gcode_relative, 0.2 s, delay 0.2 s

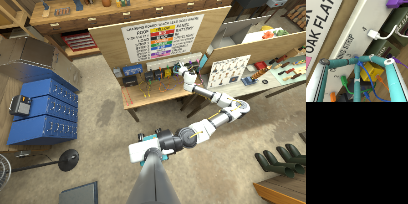R 674 -411 246, 87 1 -49, -49 -1 -87, 4, tips 0 -3 196, 9 6 198, -10 7 198. Base. Camera 34 -24 1049, 37 -9 -93, -24 -97 -1

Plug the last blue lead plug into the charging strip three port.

G91 G1 X1.1 Y0.2 Z0.9 A0.0 B0.0 C0.0 S20.4
